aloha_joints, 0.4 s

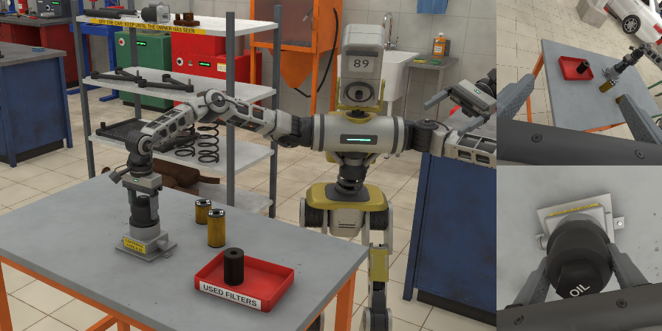R joints -40 125 -3 50 -38 76 -6, 402 -636 121, 0 0 -100, -47 -88 0, 68. L joints 83 53 -23 106 -70 84 22, 407 172 428, 43 -81 -41, -75 -57 34, 110. Torso joints 372. Base. Camera 1784 -239 815, -93 -6 -36, -7 100 1
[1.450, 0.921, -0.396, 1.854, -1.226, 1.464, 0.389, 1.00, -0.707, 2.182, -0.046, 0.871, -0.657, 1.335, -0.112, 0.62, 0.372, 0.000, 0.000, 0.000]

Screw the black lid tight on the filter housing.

[1.450, 0.920, -0.397, 1.854, -1.226, 1.464, 0.388, 1.00, -0.721, 2.249, -0.187, 0.871, -0.488, 1.294, 0.783, 0.53, 0.372, 0.000, 0.000, 0.000]
